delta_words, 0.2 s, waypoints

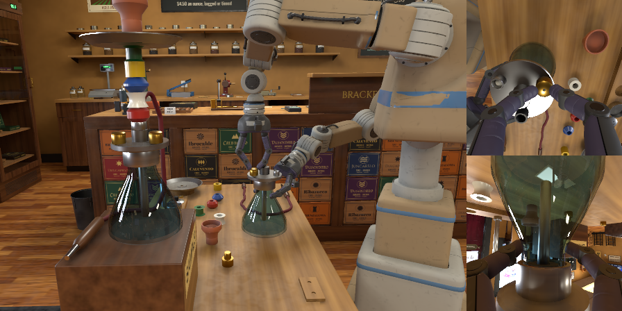R 93 341 991, -67 47 -58, 65 0 -76, 49, tips 0 -32 145, 0 33 146. L 57 250 968, 0 100 0, -99 0 -13, 13, tips 0 14 147, 0 -16 147. Base. Camera 462, 0 22 97, 100 1 0

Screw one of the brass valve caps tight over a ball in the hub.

R down 3 away 1 tipaway 0 close 15t500524493i500465489 L down 1 cw 7 close 13t500496498i500507497 B500500500
